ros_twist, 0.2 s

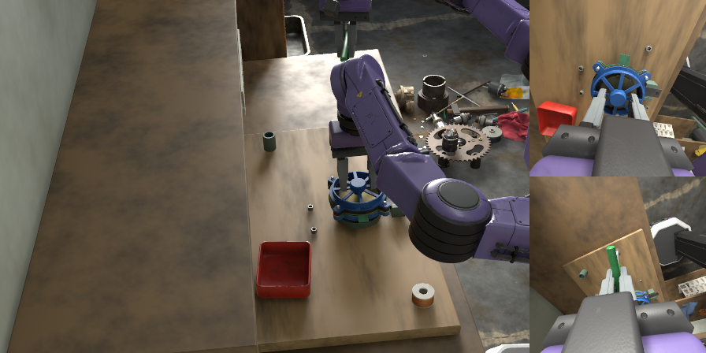R 452 -339 215, 0 0 -100, -99 17 0, 11. L 450 -68 97, 0 0 -100, -100 -7 0, 42. Base. Camera 538 1027 982, 6 -78 -62, -100 -1 -7

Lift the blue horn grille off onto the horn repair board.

right_twist: {linear: {x: 0.000, y: 0.000, z: 0.000}, angular: {x: 0.00, y: 0.00, z: 0.00}}
right_gripper: {position: 0.000}
left_twist: {linear: {x: -0.004, y: -0.001, z: -0.001}, angular: {x: 0.00, y: 0.00, z: 0.00}}
left_gripper: {position: 0.002}
cmd_vel: {linear: {x: 0.000, y: 0.000}, angular: {z: 0.00}}
